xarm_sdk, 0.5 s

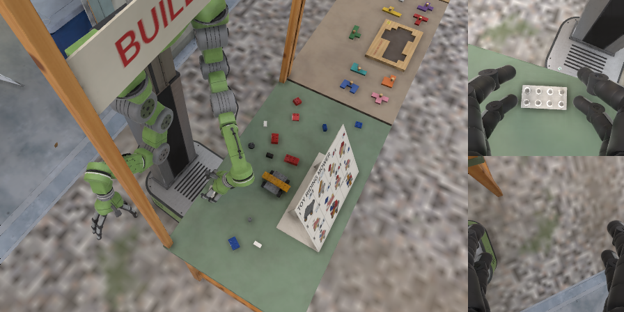R 159 -503 143, 20 -28 -94, -20 -95 24, 126, tips 18 -74 147, 18 74 147, -18 74 147, -18 -74 147. L 319 -152 46, -52 -21 -83, -37 93 0, 65, tips 18 41 147, 18 -40 147, -18 -41 147, -18 41 147. Base. Camera 759 -557 1387, -29 39 -87, 80 60 0
right.set_servo_cartesian([158.7, -502.6, 143.0, 165.4, -14.3, -8.5])
right.set_gripper_position(850)
right.move_thumb(18.4, -73.8, 146.7)
right.move_index(18.4, 73.7, 146.7)
right.move_middle(-18.4, 73.7, 146.7)
right.move_ring(-18.4, -73.7, 146.7)
left.set_servo_cartesian([319.3, -151.8, 45.7, 179.7, -34.1, -157.8])
left.set_gripper_position(439)
left.move_thumb(18.4, 40.8, 146.8)
left.move_index(18.4, -40.3, 147.0)
left.move_middle(-18.4, -40.9, 146.5)
left.move_ring(-18.4, 40.9, 146.7)
base.move(0.0, 0.0, 0.0)

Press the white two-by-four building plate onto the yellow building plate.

right.set_servo_cartesian([158.3, -502.1, 143.3, 165.4, -14.3, -8.5])
left.set_servo_cartesian([315.1, -154.9, 37.6, 180.2, -34.2, -159.7])
left.move_thumb(18.4, 40.3, 146.8)
left.move_index(18.4, -39.9, 147.0)
left.move_middle(-18.4, -40.7, 146.4)
left.move_ring(-18.4, 40.5, 146.6)
